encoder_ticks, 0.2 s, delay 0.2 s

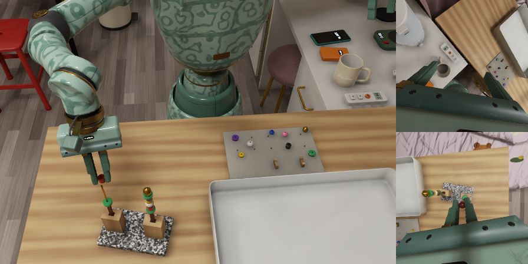R joints 97 56 -71 74 109 -105 -127, 630 -438 239, 34 -3 -94, -7 -100 1, 14. L joints -24 71 72 140 139 -129 -75, 338 412 280, 43 -3 -90, 38 -90 22, 110. Torso joints 266. Base. Camera 1078 -372 874, -61 19 -77, 30 95 0
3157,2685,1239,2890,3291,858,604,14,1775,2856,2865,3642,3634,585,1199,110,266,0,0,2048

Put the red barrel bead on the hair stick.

3151,2675,1240,2869,3271,871,591,0,1775,2856,2865,3642,3634,585,1200,110,266,0,0,2048
